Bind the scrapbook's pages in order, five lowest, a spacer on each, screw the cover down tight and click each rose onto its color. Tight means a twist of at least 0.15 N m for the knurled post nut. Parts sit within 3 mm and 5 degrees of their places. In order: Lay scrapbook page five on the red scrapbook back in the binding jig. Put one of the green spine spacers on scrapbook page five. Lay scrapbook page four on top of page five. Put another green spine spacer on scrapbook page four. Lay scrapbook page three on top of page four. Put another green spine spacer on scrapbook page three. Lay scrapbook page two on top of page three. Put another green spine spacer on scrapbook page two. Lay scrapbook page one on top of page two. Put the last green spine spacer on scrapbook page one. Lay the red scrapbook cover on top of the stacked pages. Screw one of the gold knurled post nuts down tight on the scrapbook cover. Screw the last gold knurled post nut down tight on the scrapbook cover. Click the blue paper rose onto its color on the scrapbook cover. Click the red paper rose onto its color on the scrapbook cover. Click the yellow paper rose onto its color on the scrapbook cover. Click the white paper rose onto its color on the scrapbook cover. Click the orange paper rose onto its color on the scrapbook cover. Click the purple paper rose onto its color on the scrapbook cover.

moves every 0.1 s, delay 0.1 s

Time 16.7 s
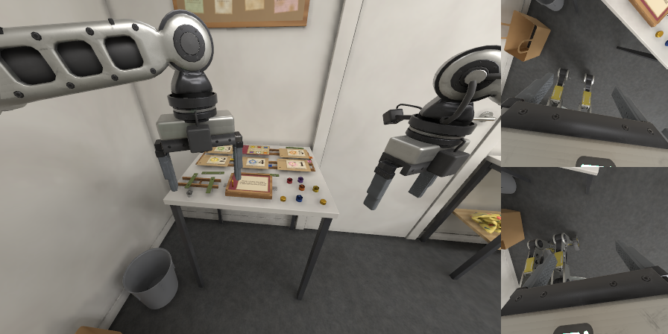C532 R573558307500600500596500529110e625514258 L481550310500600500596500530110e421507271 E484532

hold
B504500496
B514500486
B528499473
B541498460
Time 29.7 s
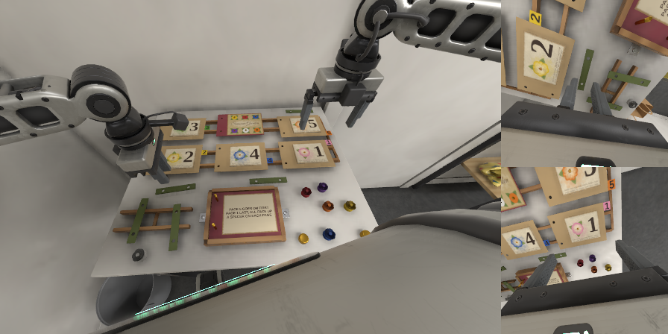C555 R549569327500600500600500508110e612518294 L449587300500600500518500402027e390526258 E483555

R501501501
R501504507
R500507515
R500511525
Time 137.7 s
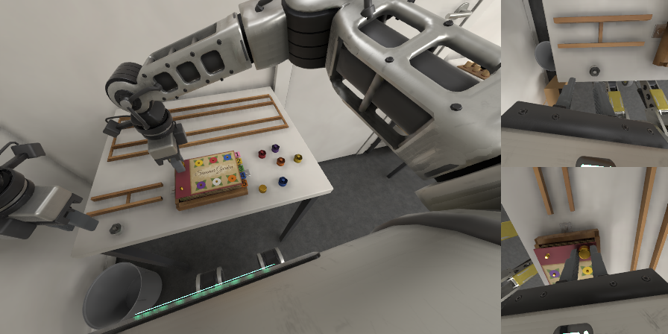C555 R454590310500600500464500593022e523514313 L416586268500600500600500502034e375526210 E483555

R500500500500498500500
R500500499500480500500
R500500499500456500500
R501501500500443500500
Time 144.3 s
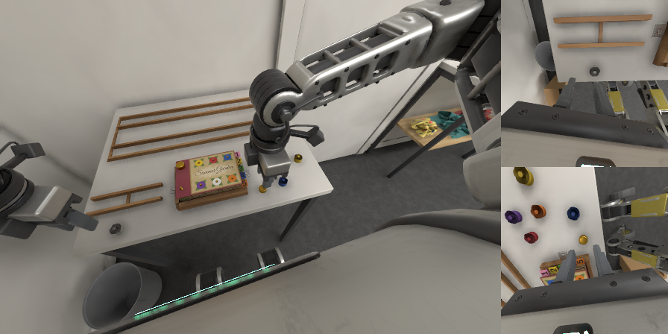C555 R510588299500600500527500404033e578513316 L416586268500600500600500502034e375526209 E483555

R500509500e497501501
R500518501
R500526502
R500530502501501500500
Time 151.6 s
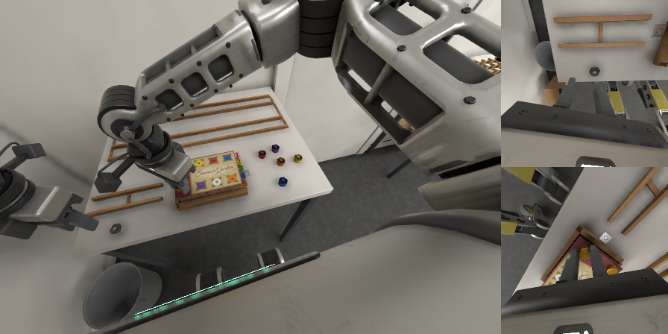C555 R459590293500600500413500550021e524511313 L416586268500600500600500502034e375526210 E483555

R500501500500537500500
hold
hold
hold
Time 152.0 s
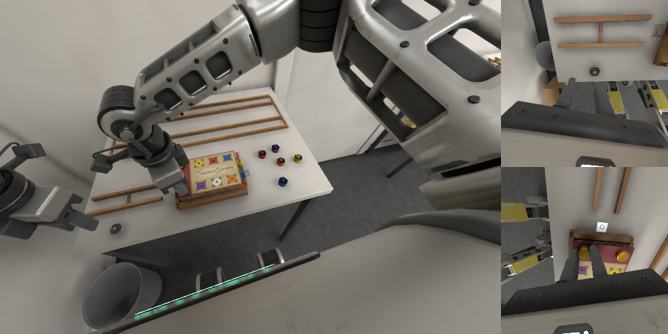C555 R459590293500600500443500582021e523509312 L416586268500600500600500502034e375526210 E483555

R500501500500500500510
R500501500500500500509e498497498
hold
hold
R500500500500486500500
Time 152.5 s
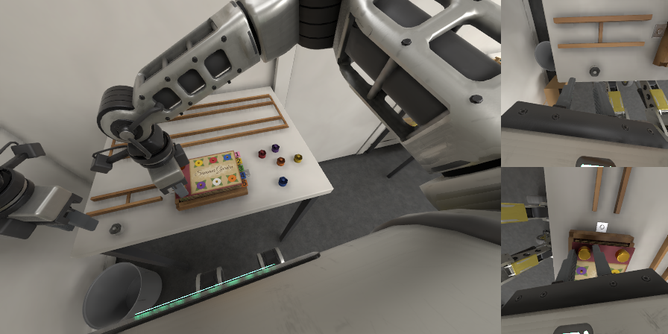C555 R459590293500600500443500582030e523507311 L416586268500600500600500502034e375526210 E483555

R500500500500462500500
R500500500500445500500
R500500501500440500500
R500500500500439500500
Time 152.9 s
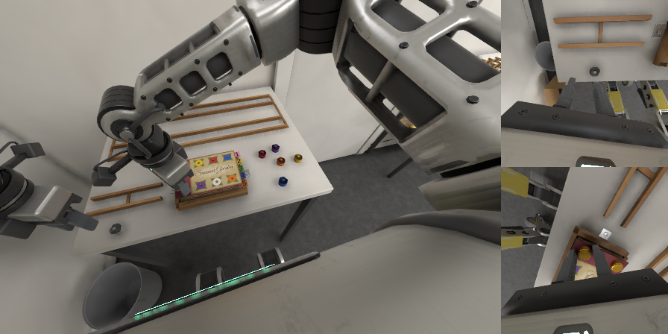C555 R459590293500600500412500548030e524510312 L416586268500600500600500502034e375526209 E483555

R500500500500439500500
R500499500500439500500
R500500500500439500500
R500500500500439500500
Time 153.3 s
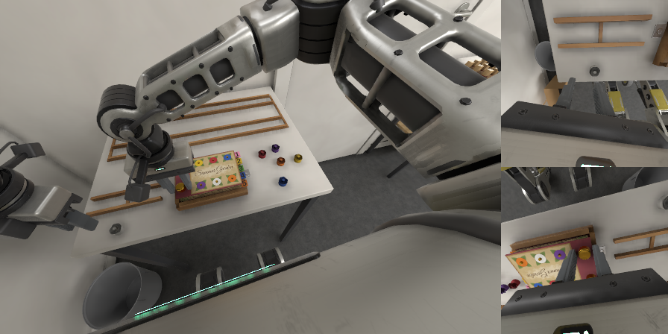C555 R459590293500600499408500461030e525513313 L416586268500600500600500502034e375526210 E483555

R500500500500439500500
R500500500500439500500
R500500500500439500500
R500500500500439500500
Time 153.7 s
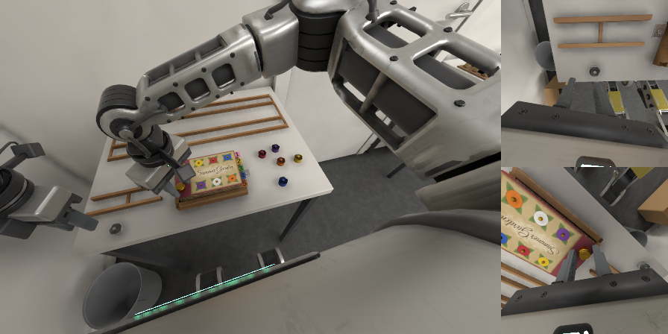C555 R459590293500600500473500404030e525516314 L416586268500600500600500502034e375526209 E483555

R500500500500439500500e500500500
R500499500500439500500
R500499500500439500500
R500500500500439500500
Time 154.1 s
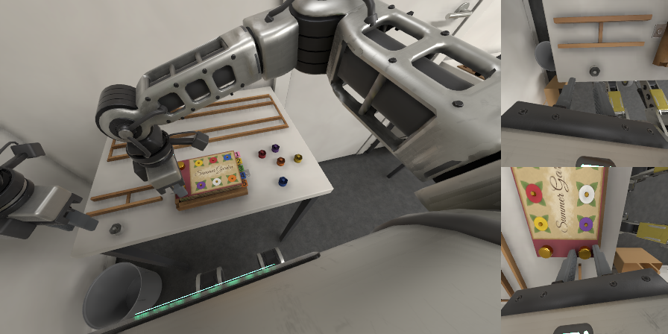C555 R459590293500600500558500419030e525517314 L416586268500600500600500502034e375526210 E483555

R500500500500439500500
R500500500500439500500
R500500500500439500500
R500500500500439500500
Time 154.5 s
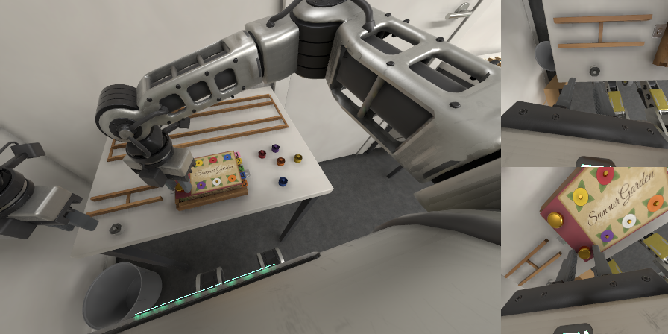C555 R459590293500600500600500495030e526519315 L416586268500600500600500502034e375526210 E483555

R500500500500439500500
R500500500500439500500
R500500500500439500500
R500500500500439499500
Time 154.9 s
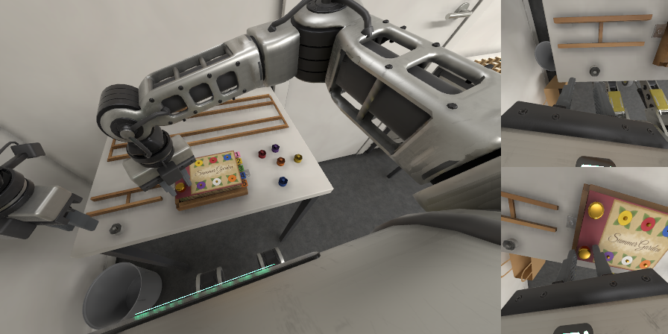C555 R459590293499600500566500575030e526521315 L416586268500600500600500502034e375526209 E483555

R500500500500439499500
R500500500500453500500
R500500500500476500500
hold
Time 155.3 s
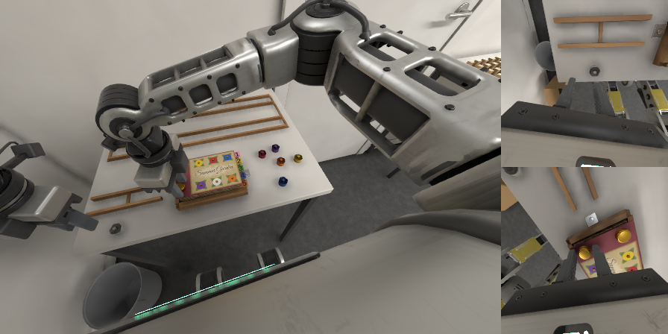C555 R459590293500600500490500599030e526522315 L416586268500600500600500502034e375526210 E483555

hold
hold
R500499500500500500470
hold
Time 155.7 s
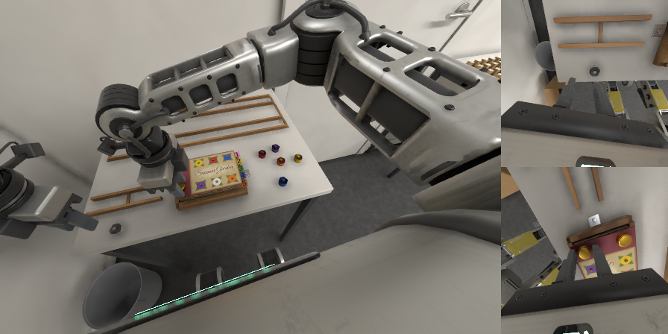C555 R459590293500600500484500599030e526522315 L416586268500600500600500502034e375526209 E483555

R500500500
hold
R500500500500514501500
R500500500500538501500e501495500
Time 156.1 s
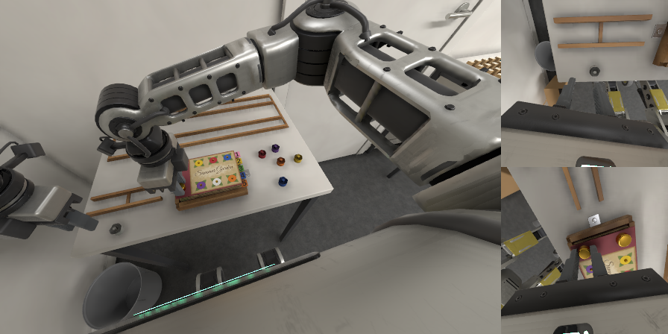C555 R459590293500600500485500599022e526522315 L416586268500600500600500502034e375526209 E483555

R500500500500555500500
R500500500500560499500
R500500500500561500500
R500500500500561500500
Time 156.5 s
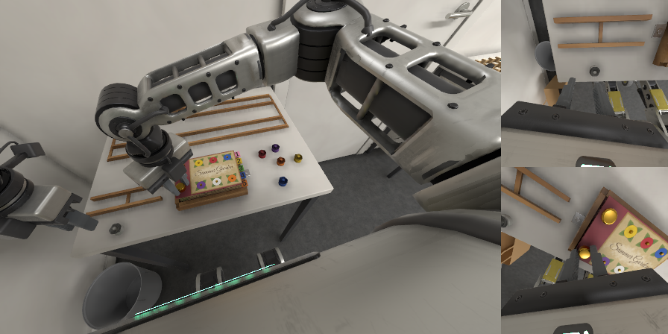C555 R459590293500600500560500580022e526520315 L416586268500600500600500502034e375526209 E483555

R500500500500561500500
R500500500500561500500
R500500500500561500500
R500500500500561500500
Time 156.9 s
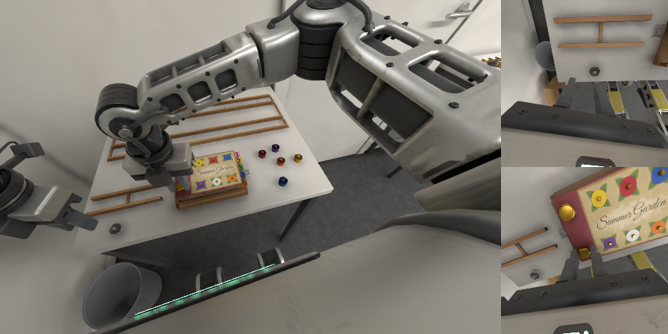C555 R459590293500600500600500503022e526519315 L416586268500600500600500502034e375526209 E483555

R500500500500561500500e499493499
R500500500500561500500
R500500500501561500500
R500500500501561500500
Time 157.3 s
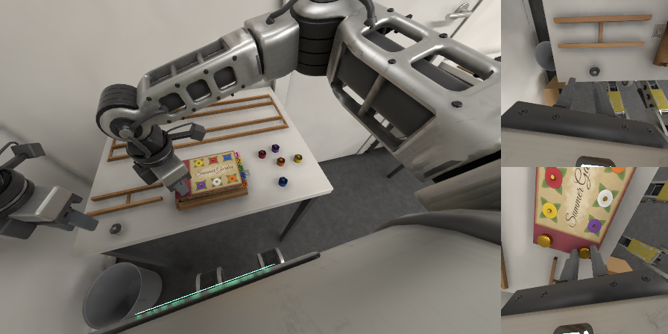C555 R459590293500600500565500424022e526518315 L416586268500600500600500502034e375526210 E483555

R500500500500561500500
R500500500500561500500
R500500500500561500500
R500500500500561500500
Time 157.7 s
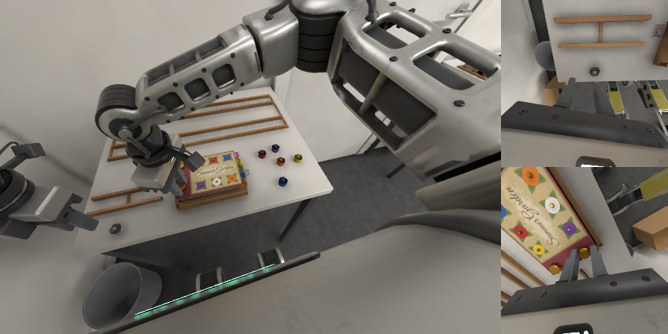C555 R459590293500600500481500402022e525516314 L416586268500600500600500502034e375526209 E483555

R500500500500561500500
R500500500500561500500e499491498
R500500500500561500500
R500500500500561500500
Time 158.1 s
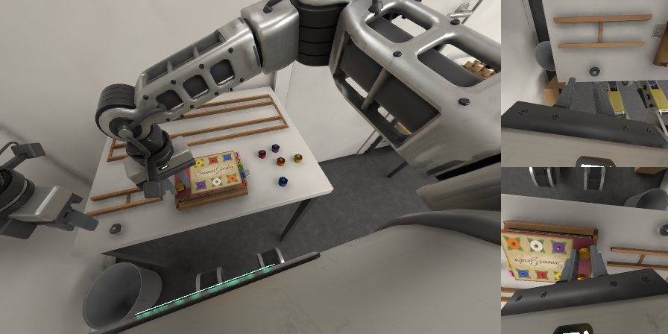C555 R459590293500600500412500453022e525514314 L416586268500600500600500502034e375526210 E483555

R500500500500561500500
R500500500500561500500
R500500500500561500500
R500500500500561500500
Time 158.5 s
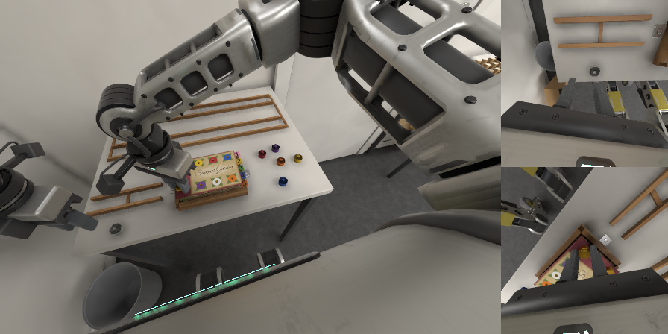C555 R459590293500600499408500540022e524511313 L416586268500600500600500502034e375526210 E483555

R500500500500548500500
R500500500500524500500
R500500500500507500500
hold
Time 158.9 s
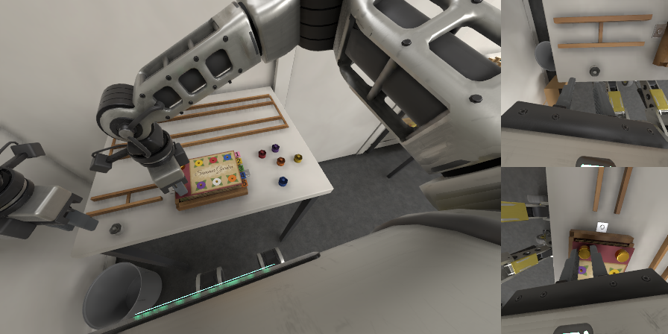C555 R459590293500600500443500582022e524508312 L416586268500600500600500502034e375526210 E483555

hold
R500500500500500500510
R500500500500500500508
hold
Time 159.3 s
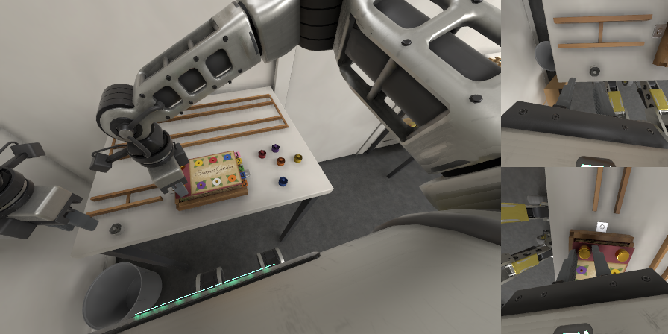C555 R459590293500600500443500582032e524508312 L416586268500600500600500502034e375526209 E483555

hold
R500500500500486500500
R500500500500462500500
R500500500500446500500
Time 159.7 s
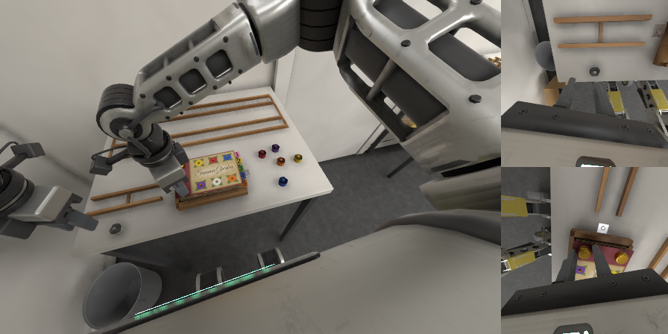C555 R459590293500600499432500573030e524508312 L416586268500600500600500502034e375526210 E483555

R500500501501440500500
R500500500500439500500
R500500500500439500500
R500500500500439500500
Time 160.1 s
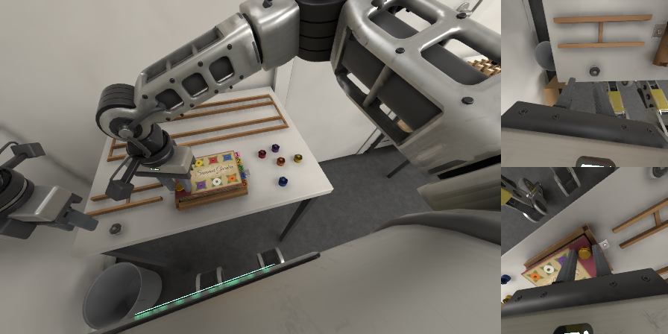C555 R459590293500600499400500494030e524512313 L416586268500600500600500502034e375526210 E483555

R500500500500439500500
R500500500500439500500
R500500500500439500500e499502500
R500500500500439500500
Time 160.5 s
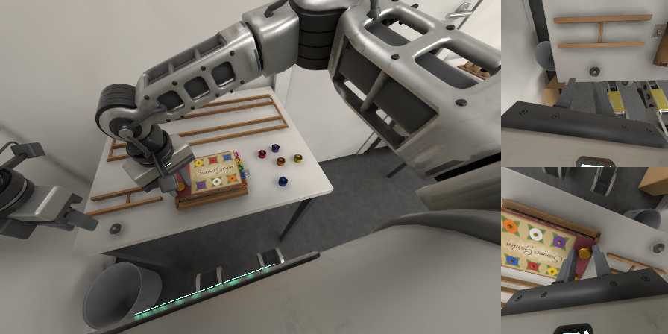C555 R459590293500600499442500418030e525515314 L416586268500600500600500502034e375526209 E483555

R500500500500439500500
R500500501500439500500
R500500500500439500500
R500500500500439500500
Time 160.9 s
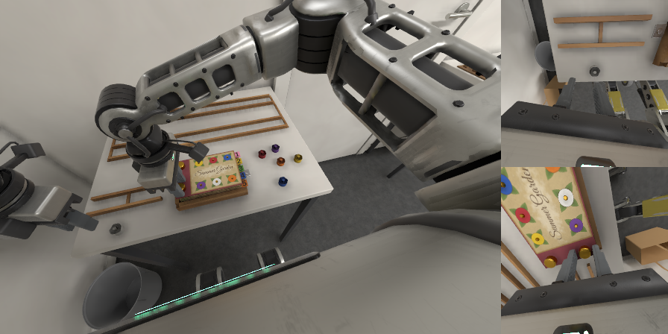C555 R459590293500600500528500404030e525517314 L416586268500600500600500502034e375526209 E483555

R500500500500439500500
R500500500500439500500
R500500500500439500500
R500500500500439500500
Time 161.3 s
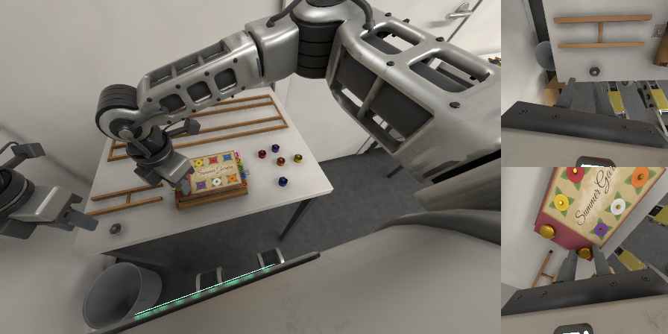C555 R459590293500600500593500462030e526519315 L416586268500600500600500502034e375526209 E483555

R500500500500439500500
R500500500500439500500
R500500500500439500500
R500500500500439499500
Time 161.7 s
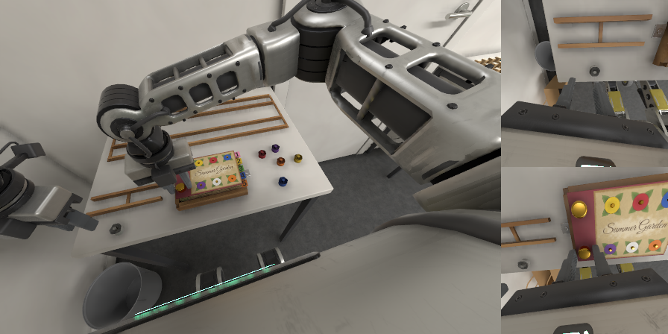C555 R459590293500600500587500549030e526520315 L416586268500600500600500502034e375526209 E483555

R500500500500439499500e500500500
R500501500500439500500
R500501500500439500500
R500500500500452500500
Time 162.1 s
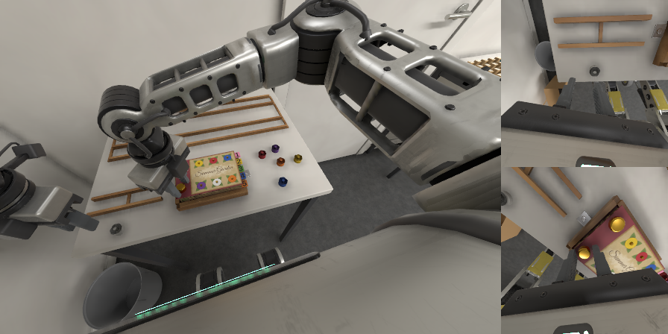C555 R459591293500600500516500599030e526521315 L416586268500600500600500502034e375526210 E483555

R500499500500476500500
hold
R500500500
hold
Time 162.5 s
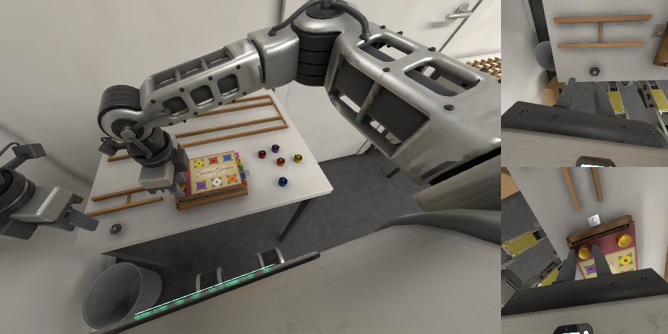C555 R459590293500600500484500599030e526522315 L416586268500600500600500502034e375526210 E483555

R500500500500500500470
hold
hold
hold
R500500500500514500500
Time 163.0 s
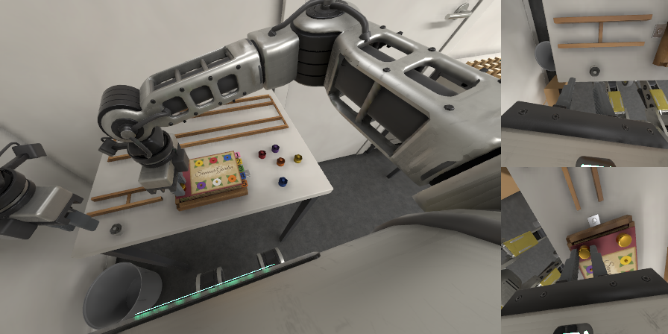C555 R459590293500600500484500599022e526522315 L416586268500600500600500502034e375526210 E483555

R500500500500537500500
R500500500500554500500
R500500500500560500500e498496499
R500500500500561500500
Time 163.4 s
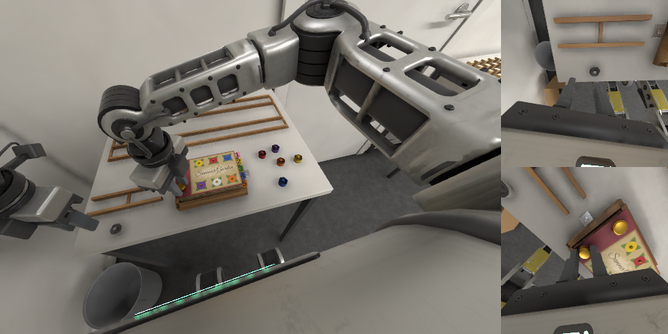C555 R459590293500600500529500596022e526522315 L416586268500600500600500502034e375526210 E483555

R500500500500561500500
R500500500500561500500
R500500500500561500500
R500500500500562500500
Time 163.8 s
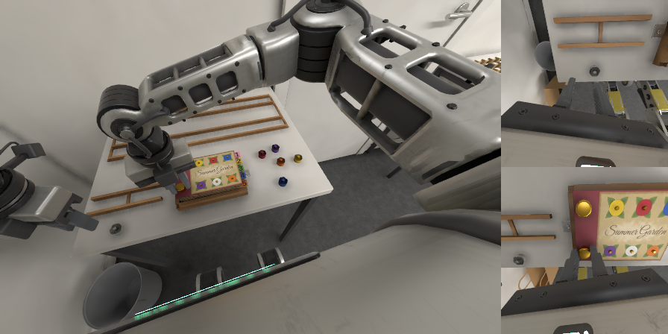C555 R459590293500600500593500537022e526520315 L416586268500600500600500502034e375526210 E483555

R500500500500562500500e499494499
R500500500500561500500
R500500500500561500500
R500500500500561500500
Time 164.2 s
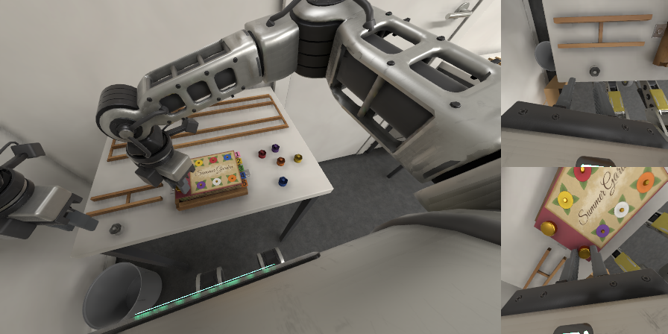C555 R459590293500600500586500450022e526518315 L416586268500600500600500502034e375526210 E483555

R500500500500561500500
R500500500500561500500
R500500500500561500500
R500500500500561500500e497493498
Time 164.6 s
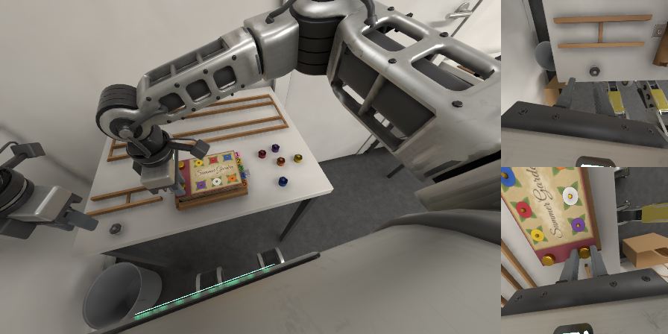C555 R459590293500600500514500401022e525517314 L416586268500600500600500502034e375526209 E483555

R500500500500561500500
R500500500500561500500
R500500500500561500500
R500500500500561500500
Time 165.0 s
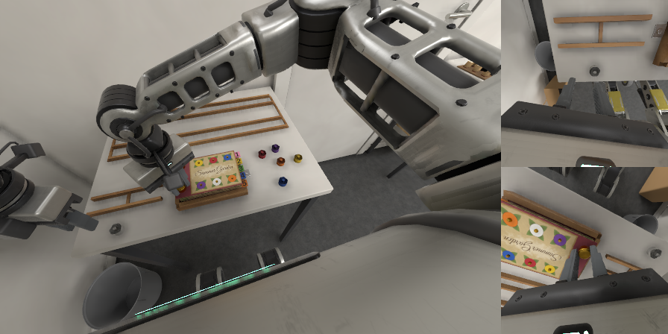C555 R459590293500600500432500427022e525515314 L416586268500600500600500502034e375526209 E483555

R500500500500561500500
R500500500500561500500
R500500500500561500500
R500500500500561500500
